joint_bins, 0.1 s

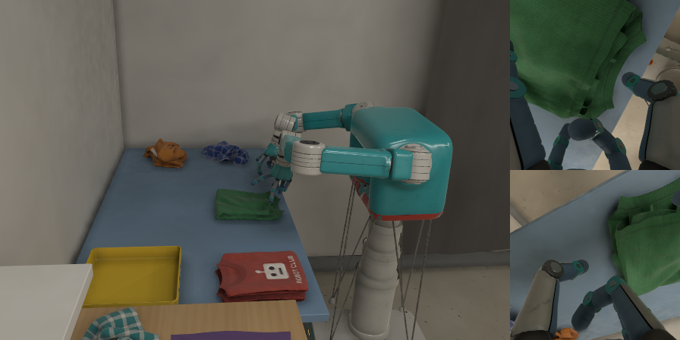R joints 65 45 -51 118 65 -101 51, 450 -154 89, 27 2 -96, 87 42 25, 38, tips 0 -20 123, -17 0 79, 0 31 123, -98 0 106. L joints 95 25 -82 98 -97 82 -20, 426 2 66, 16 2 -99, -39 -92 -9, 86, tips 0 49 123, 99 0 106, 0 -50 123, 17 0 79. Torso joints 353. Base. Camera 574 1497 786, -4 -92 -38, -100 3 4

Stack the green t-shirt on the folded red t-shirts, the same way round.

133 126 122 123 133 131 130 75 128 128 128 128 128 128 128 128 128 128 128 128 128 131 128 128 130 128 112 173 128 128 128 128 128 128 128 128 128 128 128 128 128 128 128 128
